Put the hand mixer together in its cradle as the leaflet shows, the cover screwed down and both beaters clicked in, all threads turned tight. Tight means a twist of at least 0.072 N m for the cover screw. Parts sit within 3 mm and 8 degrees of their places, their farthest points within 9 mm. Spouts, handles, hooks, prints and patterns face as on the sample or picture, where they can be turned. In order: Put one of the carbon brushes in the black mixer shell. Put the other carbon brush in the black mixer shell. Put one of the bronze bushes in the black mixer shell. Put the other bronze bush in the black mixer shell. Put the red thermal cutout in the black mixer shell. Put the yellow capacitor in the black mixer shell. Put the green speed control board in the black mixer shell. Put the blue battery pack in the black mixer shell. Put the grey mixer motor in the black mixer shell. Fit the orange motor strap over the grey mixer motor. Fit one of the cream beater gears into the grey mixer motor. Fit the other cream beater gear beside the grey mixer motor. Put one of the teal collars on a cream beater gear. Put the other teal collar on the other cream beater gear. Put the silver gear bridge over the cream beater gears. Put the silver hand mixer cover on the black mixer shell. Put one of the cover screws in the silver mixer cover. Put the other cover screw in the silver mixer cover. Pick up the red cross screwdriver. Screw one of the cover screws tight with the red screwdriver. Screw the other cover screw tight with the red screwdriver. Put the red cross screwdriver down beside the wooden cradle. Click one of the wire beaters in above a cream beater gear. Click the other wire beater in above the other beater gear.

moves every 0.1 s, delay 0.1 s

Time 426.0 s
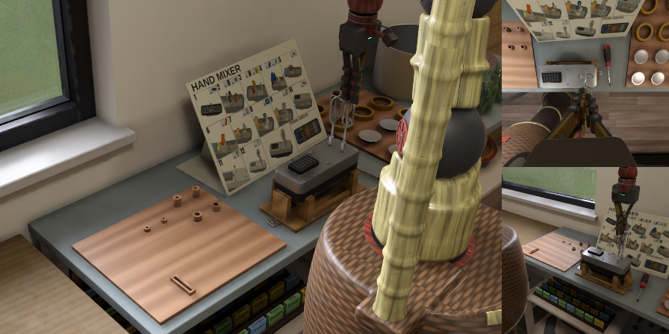C534 R568692614500600500569500573000e574554535

R500502499
R500506499
R500508498
R500509498
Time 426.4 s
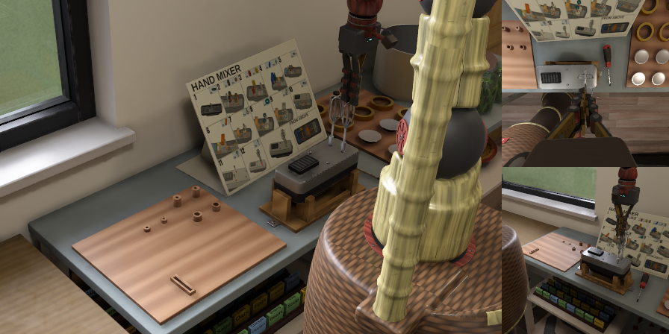C534 R568694614500600501569500573000e574554536

R500512497
R500515496
hold
hold
